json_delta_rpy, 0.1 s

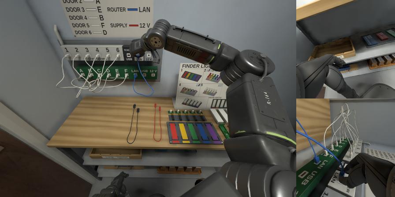R 655 -212 1157, 74 -35 -58, 42 91 0, 4, tips 13 28 104, 13 50 105, 6 38 52, -8 36 47, -18 35 42. L 264 17 661, -23 -32 -92, -97 13 20, 81, tips 13 10 103, 18 -89 104, 3 -90 105, -11 -90 102, -24 -88 86. Base. Head -24 40. Camera 128 -35 1326, 70 -31 -64, -41 -91 0

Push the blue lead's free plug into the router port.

{"right": {"rotation": {"roll": -1.6, "pitch": -3.8, "yaw": 0.0}, "grip": 0.00}}
